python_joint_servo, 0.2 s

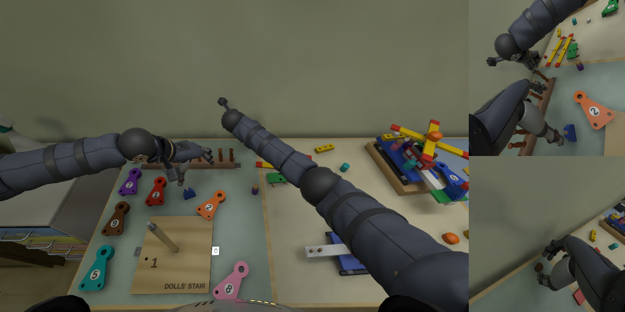R joints 54 -1 -56 55 2 -89 107, 683 -55 44, 21 12 -97, 51 -86 1, 36, tips 14 22 124, 24 72 125, 7 72 126, -9 41 66, -21 40 59. L joints 68 55 -84 123 57 -52 27, 460 120 123, 0 -1 -100, -70 72 -1, 96, tips 15 12 123, 24 -106 124, 6 -106 126, -10 -40 66, -21 -39 59. Torso joints 676. Base. Head 0 52. Camera 126 0 621, 62 0 -78, 0 -100 0
right.servo_j([0.942, -0.019, -0.980, 0.962, 0.041, -1.550, 1.875])
right.gripper.move(0.036)
right.move_thumb(0.014, 0.022, 0.124)
right.move_index(0.024, 0.072, 0.125)
right.move_middle(0.007, 0.072, 0.126)
right.move_ring(-0.009, 0.041, 0.066)
right.move_little(-0.021, 0.040, 0.059)
left.servo_j([1.184, 0.963, -1.460, 2.140, 0.995, -0.913, 0.477])
left.gripper.move(0.096)
left.move_thumb(0.015, 0.012, 0.123)
left.move_index(0.024, -0.106, 0.124)
left.move_middle(0.006, -0.106, 0.126)
left.move_ring(-0.010, -0.040, 0.066)
left.move_little(-0.021, -0.039, 0.059)
torso.move(0.676)
base.move(0.000, 0.000, 0.000)
head.move(0.000, 0.899)

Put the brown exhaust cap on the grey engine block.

right.servo_j([0.953, -0.028, -1.010, 0.912, 0.068, -1.508, 1.898])
right.move_thumb(0.015, 0.022, 0.124)
right.move_index(0.023, 0.072, 0.125)
right.move_middle(0.007, 0.071, 0.125)
left.servo_j([1.184, 0.963, -1.460, 2.139, 0.996, -0.913, 0.477])
left.gripper.move(0.095)
left.move_thumb(0.015, 0.013, 0.123)
left.move_middle(0.006, -0.106, 0.125)
head.move(-0.002, 0.896)
